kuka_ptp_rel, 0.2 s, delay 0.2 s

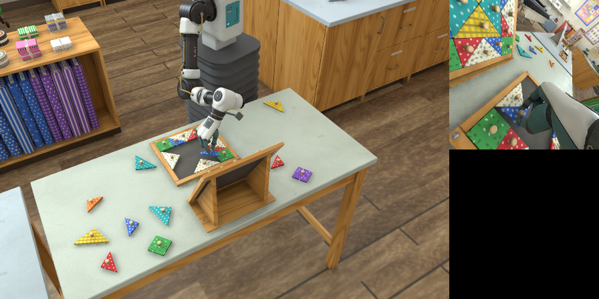R joints 13 22 98 -16 -107 78, 412 -458 62, 0 0 -100, 4 -100 0, 2, tips 15 33 125, 17 57 126, 7 44 66, -10 42 59, -22 41 53. Torso joints 403. Base. Camera 1375 -1219 1182, -55 48 -68, 67 74 -2

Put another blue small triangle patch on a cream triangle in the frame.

PTP_REL {A1 0.17, A2 -0.72, A3 -1.59, A4 -1.03, A5 0.76, A6 1.61}
GRIP(0.0)
